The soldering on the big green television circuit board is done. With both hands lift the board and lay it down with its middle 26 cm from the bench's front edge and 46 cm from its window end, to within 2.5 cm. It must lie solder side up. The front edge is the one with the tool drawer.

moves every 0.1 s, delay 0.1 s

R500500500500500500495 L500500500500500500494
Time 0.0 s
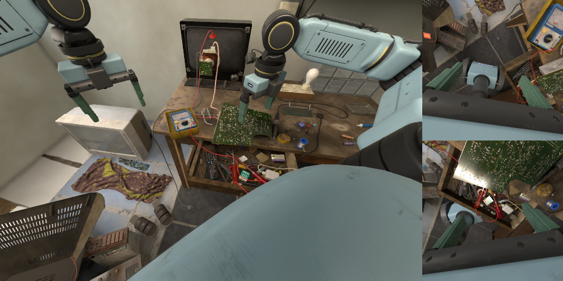C548 R536573344500600501582499557110e607530322 L438559329500600500582500557110e407517262

R500500500500501501500 L502500501502500499500
R501499501499502504488 L506500501505499496489
R502498501498503507500 L511501502508498493500
R503497502498503509489 L516501503510498492487
R504496502497504510500 L522501504512498490500
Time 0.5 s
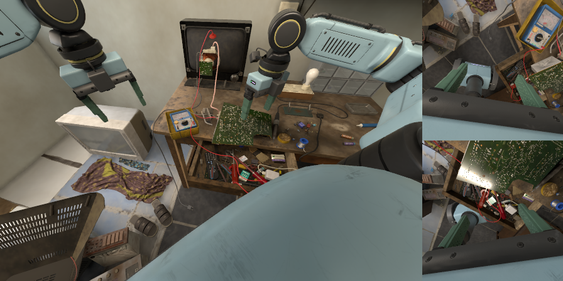C548 R537573344493600499584506554089e610530319 L442560330507599509580489558087e404518260

R505496503497505511490 L527501504514497489488
R506495504497505511500 L531502504514497489500
R508494505497505511489 L534502505514498488488
R509493506497505511500 L535502505514498488500
R509493506497505512489 L536501505514497488488e496511497
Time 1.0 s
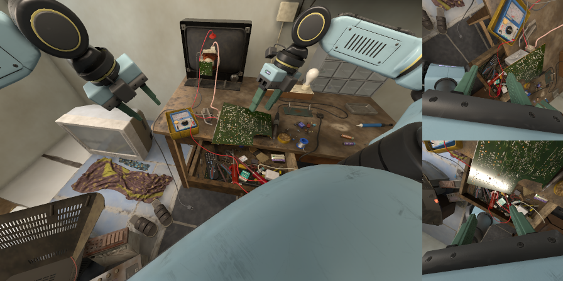C548 R540570346472596495585527545064e617532310 L458561333526590535572458555057e398525257

R509493505497505512500 L537501504514497489500e499512500
R509492505497505511490 L538500504514497489487e501516502
R509492506497505511500 L538499505515497488500
R509493506497505511495 L536502504514498488495
R509492506498505511500 L535500504514498489500
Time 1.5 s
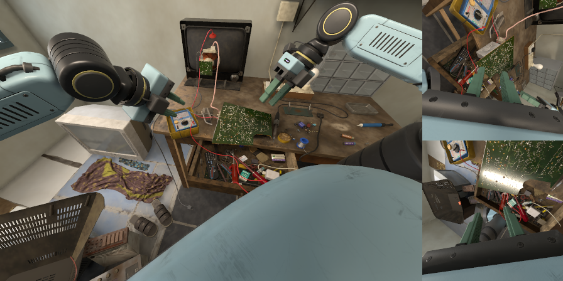C548 R545565350452587493581548535037e623533301 L479560335541569559557430543026e398533257

R509493505497505511500 L533500503514497489500
R508494505497505512500 L531499503515497488500
R507494505497505512500 L528498503515497488500
R505494505497505511500 L523497503514497489500
R504495504497505510500 L518497503513498490500
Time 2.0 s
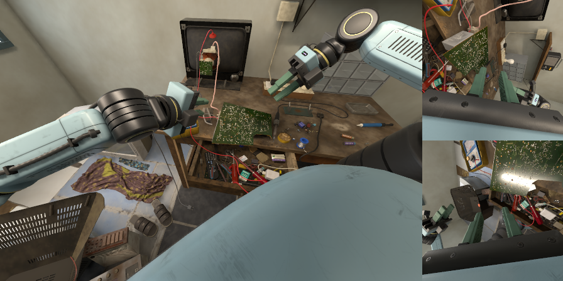C548 R550562353433574494571566524037e626535294 L496560337550541577538410524026e404551259

R503496503498504508500 L514498502511498492500
R503496502499503506500 L511498501508498494500
R502498501499502504500 L507499501505499496500
hold
R499500500
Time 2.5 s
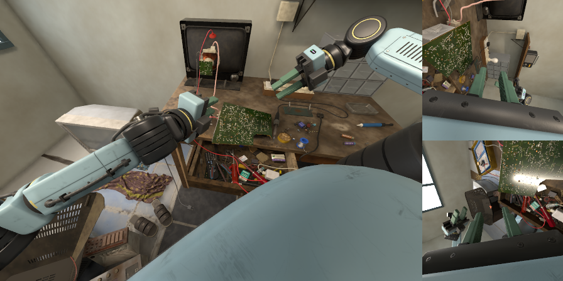C548 R551560354424565496564575518037e627536290 L502559338551523583526404510026e411567258

hold
hold
R500502500 L500501500
R500506500e500508500 L500505500e499503500
R500511500e500514500 L500511500e499509500
R500516500e500518500 L500517500e499516500
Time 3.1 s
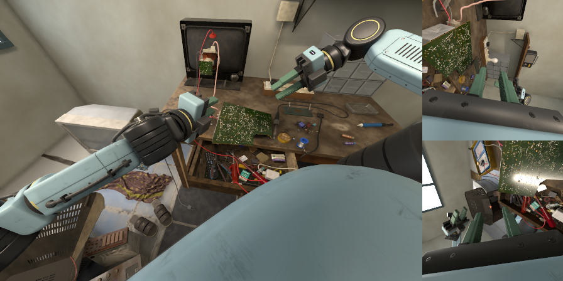C548 R551561354424565496564575518037e627537290 L502560338551523583526404510026e411567257

R500521500e500520500 L500521500e499521499
R500524500e500520499 L500525500e500524498
R500523500e500519499 L500524500e500523498
R500521500e500519499 L500521500e500520499
R500518500e500518500 L500517500e499518500
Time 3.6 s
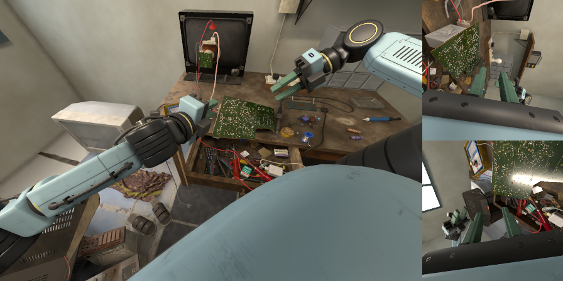C548 R551562354424565495564575518037e627537290 L502562338551523583526404510026e411568257

R500518500e500519500 L500518500e499519500
R500520500e500520500 L500520500e500520500
R500519500e500520500 L500519500e500519500
R500518500e500519500 L500518500e499518500
R500519500e500519500 L500519500e500519500
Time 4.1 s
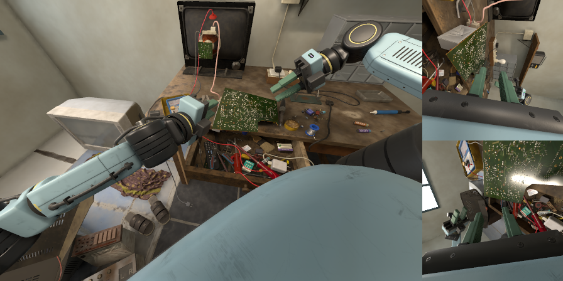C548 R551562354424565495564575518037e627538290 L502562338551523583526404510026e411568257

R500519500e500519500 L500519500e500519500
R500519500e500519500 L500519500e500519500
R500520500e500519500 L500519500e500520500
R500520500e500520500 L500520500e500520500
R500518500e500520500 L500519500e499519500
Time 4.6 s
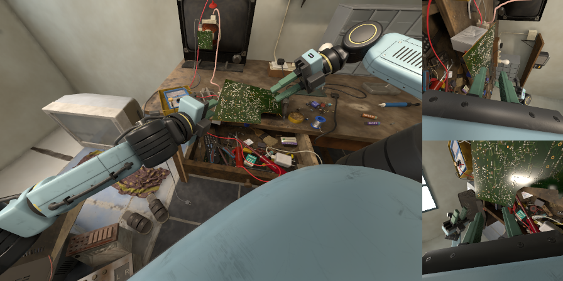C548 R551562354424565495564575518037e627537290 L502561338551523583526404510026e411568257

R500518500e500520500 L500519500e499519500
R500520500e500520500 L500519500e500519500
R500520500e500519500 L500519500e500519500
R500518500e500519500 L500518500e500519500
R500515500e500519501 L500515500e499516501
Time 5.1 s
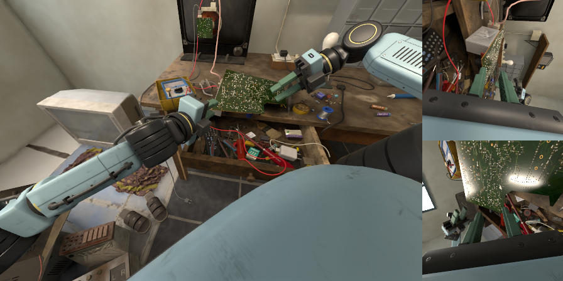C548 R551562354424565496564575518037e627538290 L502561338551523583526404510026e411568257

R500510500e500515501 L500510500e499511502
Le499505501
hold
hold
hold
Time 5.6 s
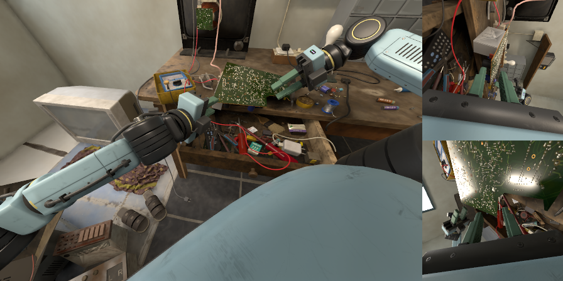C548 R551560354424565496564575518037e627537290 L502559338551523583526404510026e411567257

hold
R495507500 L504504507
R489514499 L509506515
R486516499500499501500 L511506518
R485514499 L510505516501500500500e513500508
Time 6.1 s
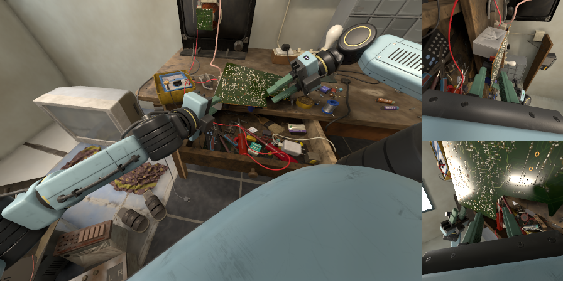C548 R548564353424565495564575518037e627537290 L505561342551523583526404510026e414567259

R487511500500500500500 L509504513e511499507
R491509500 L507503511e509498506
R494506500 L504502507e506499504
R496503500 L502502504e504500502
R498501499 L501501502e502500501
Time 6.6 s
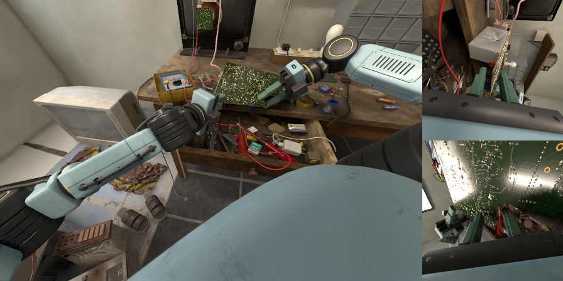C548 R542569353424565495563575518037e626537293 L508563348551522583526404509026e419566262

Le501500500
L500500500
R500500500500500500463 L500500500500499500474
hold
hold
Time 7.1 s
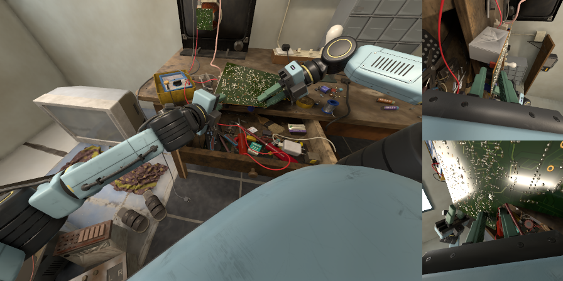C548 R542569353424565495563575519025e626537293 L509563348550522583526404510018e420567263

hold
hold
L500501500499500501500
hold
hold
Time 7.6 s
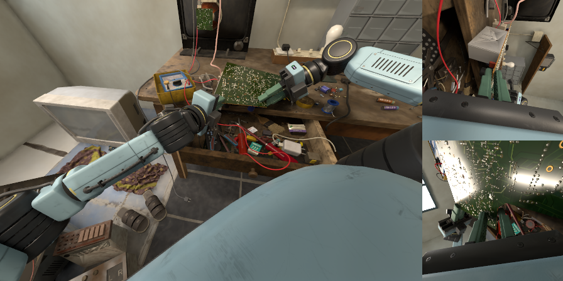C548 R542569353422562494561577518023e626537293 L509563348551519584524403508007e420568262

R500499501 L500497500500500501500
R500495501 L500493500502501500500
R500490500 L500489500505501498500
R501485500504500496500 L500484499509502497500
R501481500506500496500 L500479499511503497500
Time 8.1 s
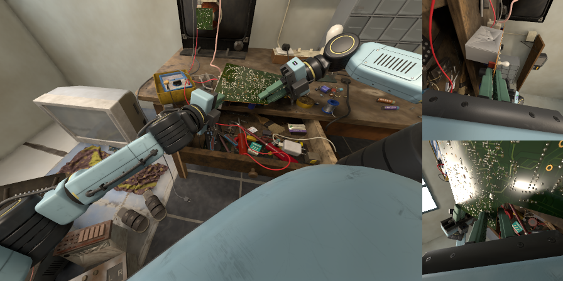C548 R542566353422563493561578515023e626537293 L508560348553512584518402502005e421571260

R501478501 L500477500511503497500e500503498
R502477502506499496500 L501476500509502498500e500497502
R502478503506499496500 L501476501507501499500
R502483504 L501480503
R501488504 L501485503
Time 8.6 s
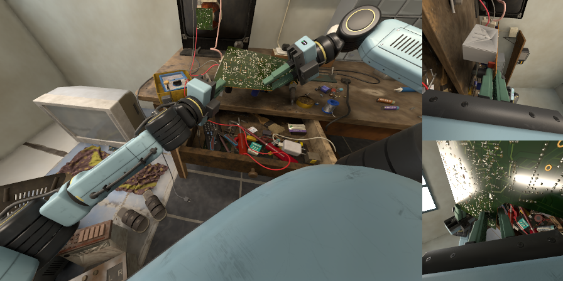C548 R542554354423564497562576519022e625536294 L509548349555497584512401488004e422573260

R501494503 L500491501
L500495499
R501501500
hold
L500498499
hold
Le495493502
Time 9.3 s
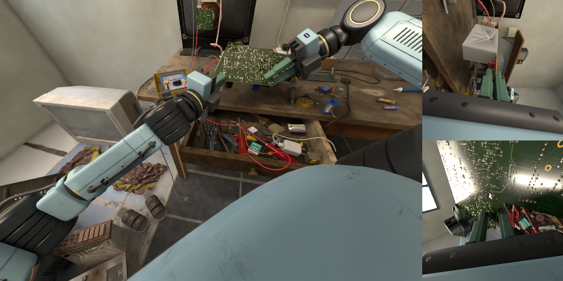C548 R542551355423563497562576519022e625536295 L509546350555497584512401488004e422571261

Le492488503
R501500501 L500497500e493488503
R502498508 L501495506e500491505
R503495516502498496500 L502493514501500501500e506492507
R505495526502497496500 L504492523501499501500e513489511
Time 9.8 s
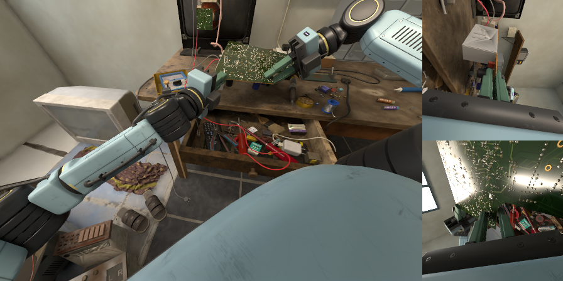C548 R542550357423563496562576519022e624535296 L509545352555497584512401488004e421566263

R505496532502497496500 L504493529500499501500e516486513
R505499535502498496500 L505496532500499500500e519486513
R506500535502498496500 L505498532500498500500e521486512
R506502534501498497500 L505499531500498501500e522487511
R505505533501498497500 L504502530500498501500e523488510
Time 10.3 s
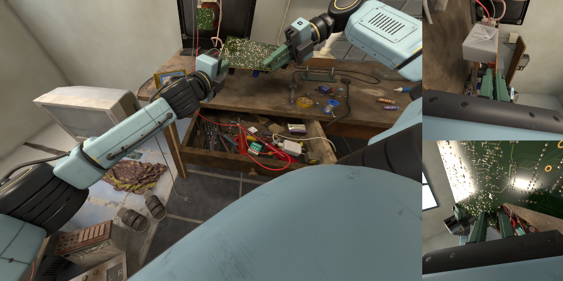C548 R545549375423564491561577520022e617532310 L512543369552499586512401492004e430559270

R504509530501498496500 L503506527499498501500e522490508
R503512525500498497500 L503509522498498501500e520491506
R503516518500499497500 L502513516498498501500e516496504
R502518513501499497500 L502515511499499501500e513500502
R501518506501499497500 L501516505498499502500e507500501
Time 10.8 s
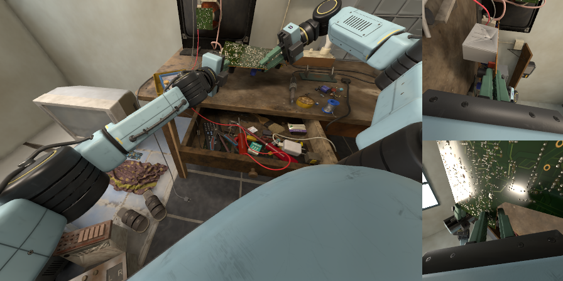C548 R547555388424563485560578518021e606530323 L514549381548504587513401498004e441553274

R500518502 L500516501497499503500
R500516500 L500516500496500504500
R500514500503499497500 L500515500494500505500
R500512500 L500514499494499506500
R500510500 L500513499494499506500
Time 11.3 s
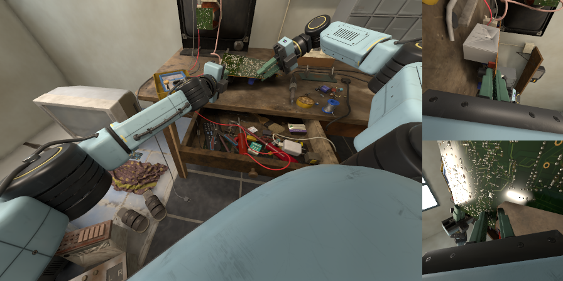C548 R547564389424562483560578516021e604531324 L514557382547514587516402507005e443552274

R500509500 L500510500495499505500
R500507500 L500508501496499504500
R500506499
hold
hold
L500503501499500501510
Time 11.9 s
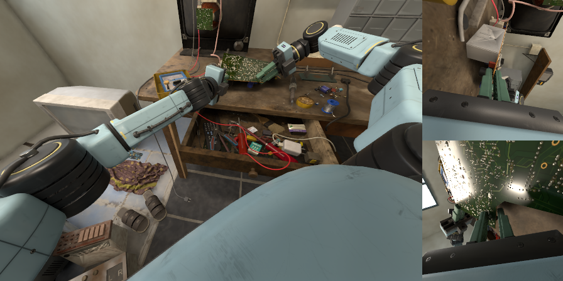C548 R547567390423562484560578518020e605532325 L514560382546519587519402511006e443550275

L500501500500500500521
hold
hold
hold
R500504500 L499500500
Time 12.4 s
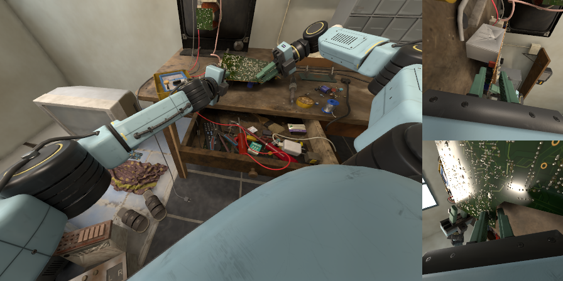C548 R547567390423562484560578518020e605532324 L514560382546518587519402510027e443551275

R500504502 L496498495500500500500
R501504505 L493495489
R504504510502500496500 L489492482e474502495
R506504515 L488488477500500500513e470499494
R508504518 L486483475
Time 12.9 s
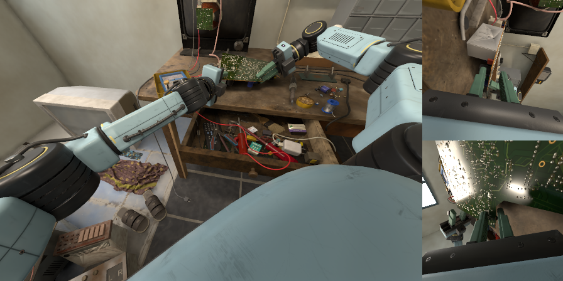C548 R547567392423562483559578519019e602532327 L511558377546518587519402510027e436551274

R509504520 L486478473500500500520
R510503521 L486475474
R509503520 L487474476500500500513e474486493
R507503517 L489476479
R506503513 L491480483
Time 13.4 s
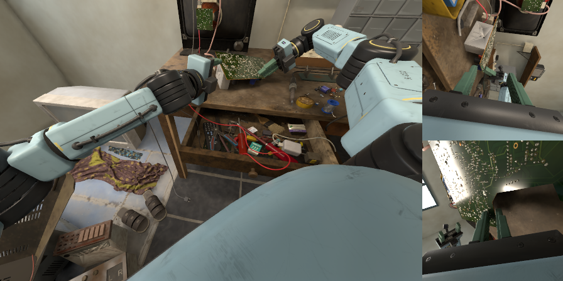C548 R551568401424563483560578518013e589532335 L504546363545518587519402510065e420548270

R504502508 L496488491
L499496498
hold
R502503503
hold
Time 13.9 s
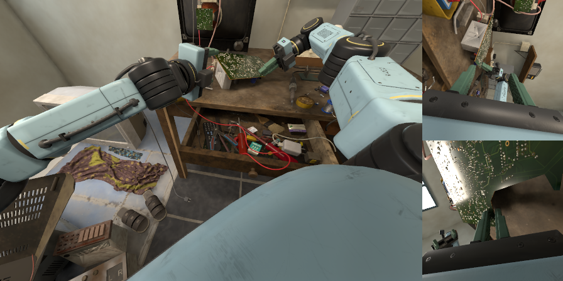C548 R552567404424563483561577518011e582532339 L501540358545518587519402510065e416545268

hold
L500501501
L501501502
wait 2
L500500500
hold
R503503503502502498500
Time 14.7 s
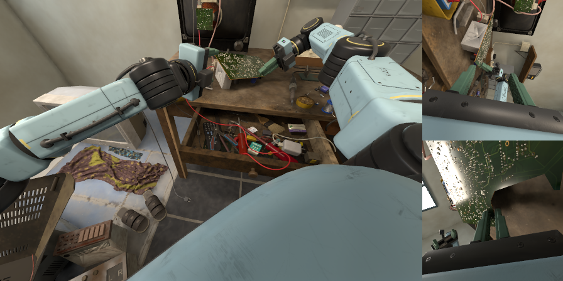C548 R552567404424563483561577518011e582532339 L502541358545518587519402510065e417545269

R505503504502504498500
R507503505502505498500
R510503506501507497500
R510504507500509498500
R508503506500510499500
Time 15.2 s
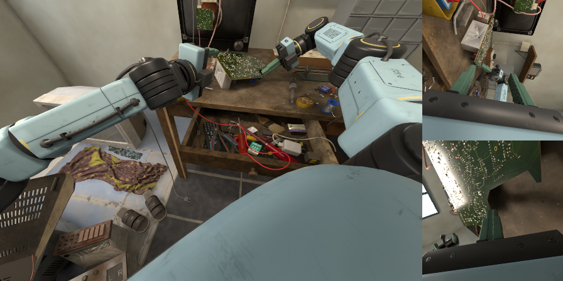C548 R555567406424564491563576514000e587532336 L501541358545518587519402510065e416545268

R506502504500508499500
hold
hold
R501499501500505501510
R503497500499510503500
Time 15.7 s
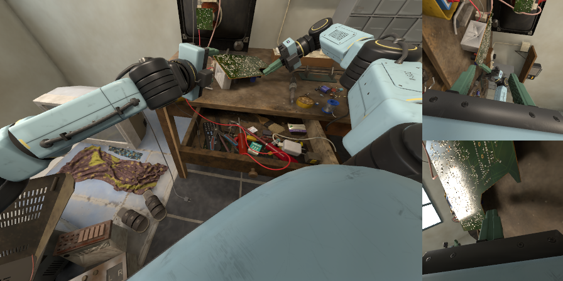C548 R557568407424565498565576508000e593532333 L501541358545518587519402510065e417545268

R504495500499513505500
R503495501499515505504
R503495500499515505500
R503495499499515505505
R503496499499516505500
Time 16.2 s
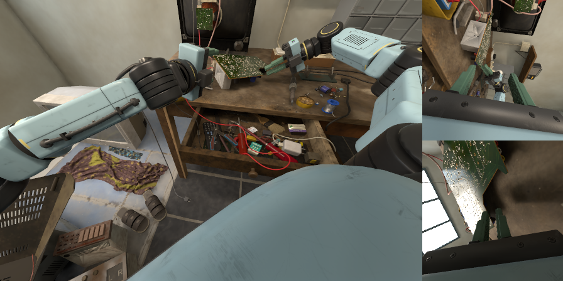C548 R559566407421558518558581490019e606533323 L501541358546518587519402510065e416545268

R503497499499516505505
R502497499499516505500
R502498499499515505505
R502498499499515505500
R502499499499516505500
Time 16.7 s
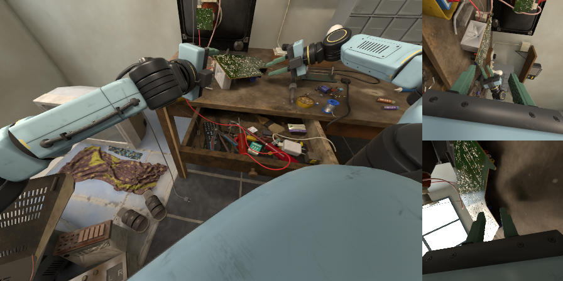C548 R560564407425552541544586473029e616532311 L501541358546518587519402510065e416545268

R501499499499516505500
R501500500499515505500
R501500501499515505500
R502500501499515504500
R501500501499513504500
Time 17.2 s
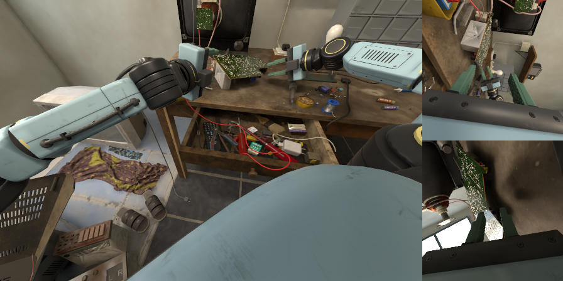C548 R560564407436546561526588461029e621531303 L501541358545518587519402510065e416545268

R501501501500510503500e503499495
R500501501500506502500
hold
hold
hold
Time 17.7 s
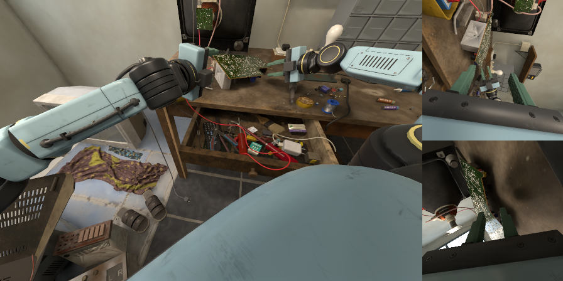C548 R561564407442543569517589458029e623529300 L501541358545518587519402510065e417545268

R494502502
R487504505
R484506506
R485507506
R487506505
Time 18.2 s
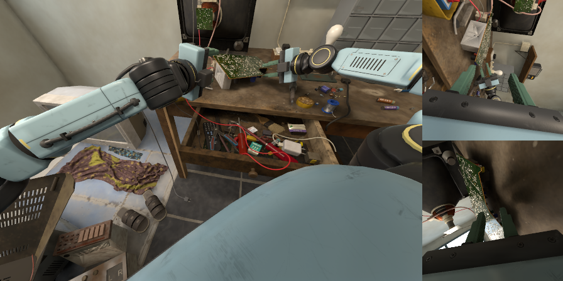C548 R555566409442543569517589458029e621530304 L501541358545518587519402510065e417545268

R490504504
R494503502
R496502501
hold
hold
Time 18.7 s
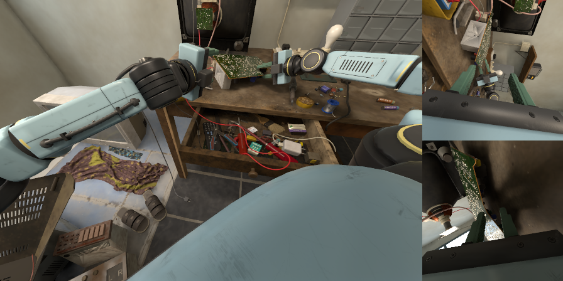C548 R551568410442543569517589458029e619530307 L501541358545518587519402510065e417545268

hold
R500500500500500500471
hold
hold
hold
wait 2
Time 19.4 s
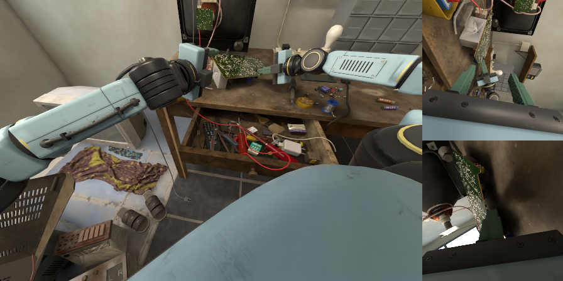C548 R551568410442543569517589458000e619530307 L501541358545518587519402510065e417545268

hold
hold
R505494500498500499500
R508488499497500497500
R507480499495500495500
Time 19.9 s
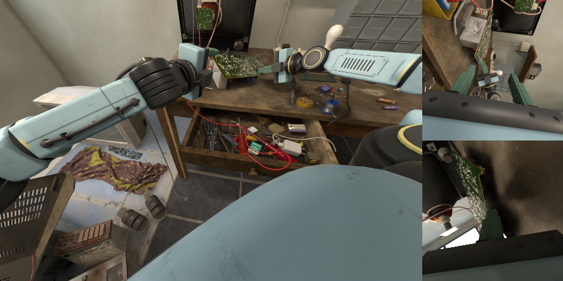C548 R552566410442545568518588456000e619530307 L501541358545518587519402510065e417545268

R502474499492500494500
R488471499490499493500
R473472499490499492500
R463477499491500492500
R459483499491501493500
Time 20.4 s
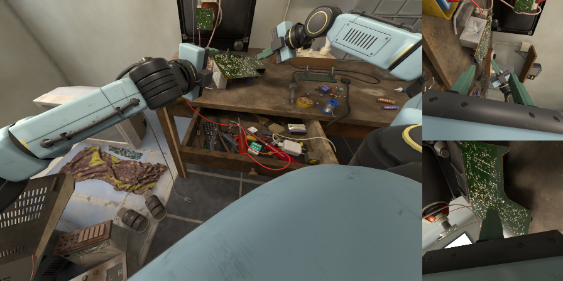C548 R546552410449562559529577444000e615530313 L501541358545518587519402510065e417545268

R457488499492500493500
R455492499493500493500
R454495498493500494500e463497530 Le500500500
R454498498493500494500
R454502498493500494500
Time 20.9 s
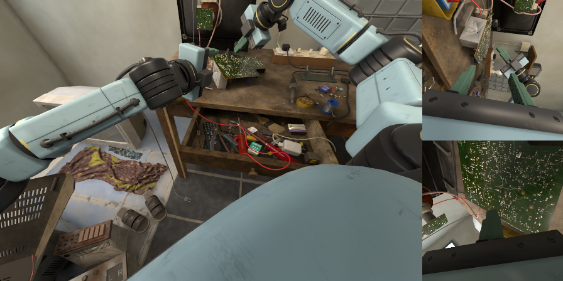C548 R521546409458576550537564433000e597532331 L501541358545518587519402510065e417545268

R455506498492500494500
R460510498494500495500
R465514498496500497500
R475516499498500498500
R484515500
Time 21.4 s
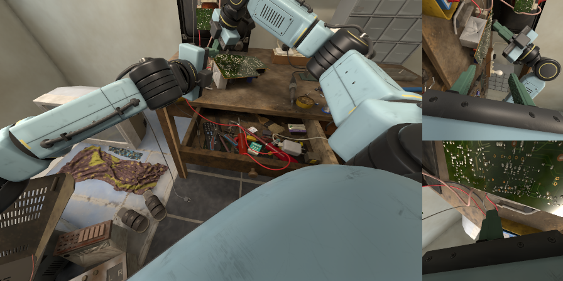C548 R499551408465585541543553427000e575531341 L501541358545518587519402510065e417545268

R492509500
hold
hold
hold
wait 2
R500505500
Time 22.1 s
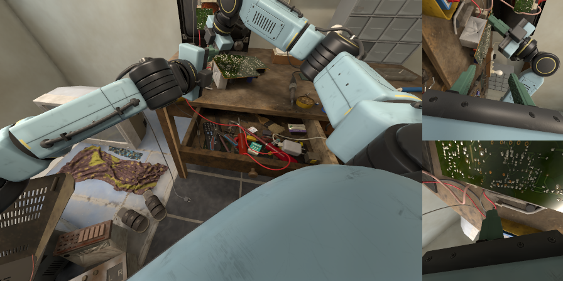C548 R496554408466585541543553427000e572532342 L501541358545518587519402510065e417545268

R501510500
R501514500
R502515501e506503498
R504512503
R508507505
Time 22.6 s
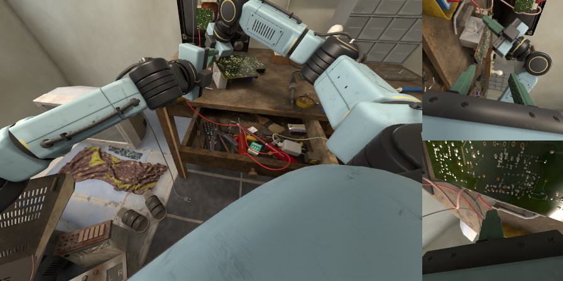C548 R497560408466585541543553427000e574534342 L501541358545518587519402510065e417545268

R511504507
R512502507
R512501506
R513500505
R515501505500500500500
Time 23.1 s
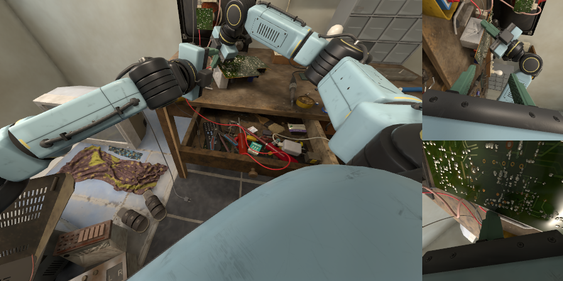C548 R502562411465585541543553427000e576534341 L501540358545518587519402510065e417545268

R515501505
R514501505
R512501505
R509501504
R507501503
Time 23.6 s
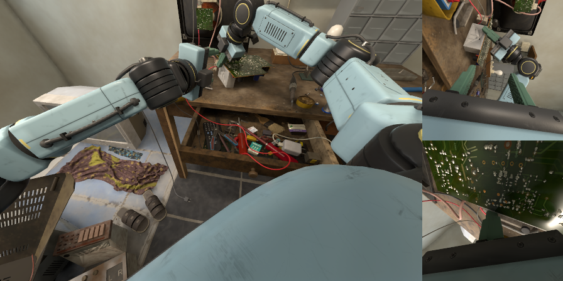C548 R508562413465585540543553427000e580534340 L501540358545518587519402510065e417545268

hold
hold
hold
hold
R499494498
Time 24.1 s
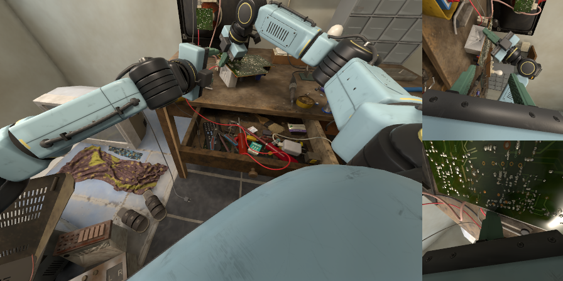C548 R510562414465585541543553427000e580534340 L501540358545518587519402510065e417545268

R498486495
R498476490
R501470485500500500516
R508467478
R515467473500500500532
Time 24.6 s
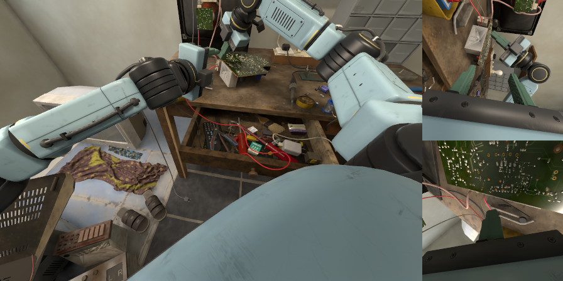C548 R510551408466585541543553427005e581531339 L501541358545518587519402510065e417545268

R522473469e527490486
R527480467499500500523
R531487466
R532492466500500500519
R528495468
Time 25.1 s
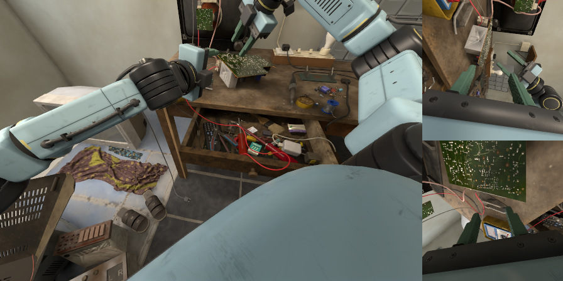C548 R524539391466584541543553427056e596528331 L501541358546518587519402510065e417545268

R522497474
R512499485499499500500
R504500495
hold
hold
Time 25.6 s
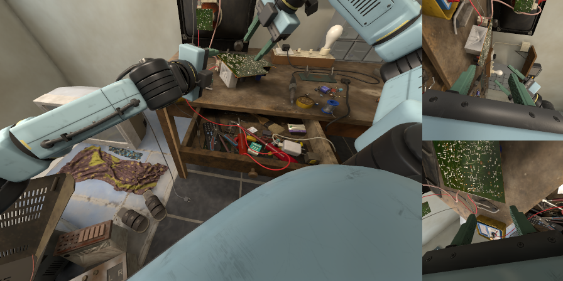C548 R532537382465584541543553427065e606528323 L501541358545518587519402510065e417545268

hold
hold
hold
hold
hold
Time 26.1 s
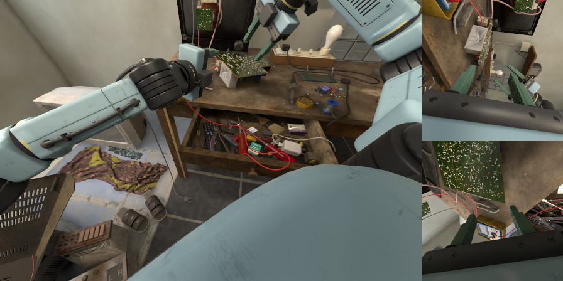C548 R532537382465584541543553427065e606528323 L501541358545518587519402510065e417545268

hold
